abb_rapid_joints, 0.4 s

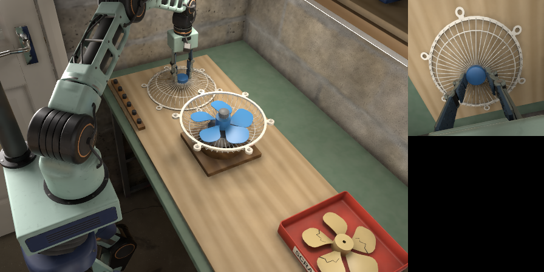R joints -48 61 -13 58 13 62 125, 516 438 79, 0 0 -100, -100 0 0, 45. Torso joints 393. Base. Camera 7 -619 913, 36 61 -70, 88 -47 5
MoveAbsJ [-47.9,61.2,-12.7,57.8,12.9,62.3,125.4], vmax, fine, tool0;
g_MoveTo 45.5;
Set_torso [393.3];
Set_base [0.0,0.0,0.0];

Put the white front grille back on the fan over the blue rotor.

MoveAbsJ [-48.0,59.8,-12.9,57.9,12.7,63.4,125.4], vmax, fine, tool0;
g_MoveTo 35.6;
Set_base [-0.1,-0.2,0.0];
